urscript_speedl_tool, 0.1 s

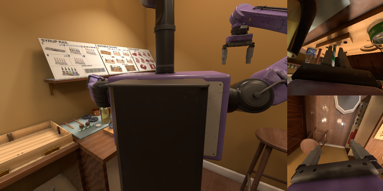R 461 3 661, 0 100 0, -96 0 27, 94. L -130 345 949, 9 83 -55, 99 0 17, 21. Base. Camera 428, -1 23 97, 100 4 0

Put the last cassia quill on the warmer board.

speedl(in_tool([0.000, 0.000, 0.000, 0.00, 0.00, 0.00]), a=5) # right
rq_move(0) # right
speedl(in_tool([0.004, 0.010, -0.131, -0.14, 0.35, -0.25]), a=5) # left
rq_move(199) # left
set_base([0.000, 0.000, 0.00])
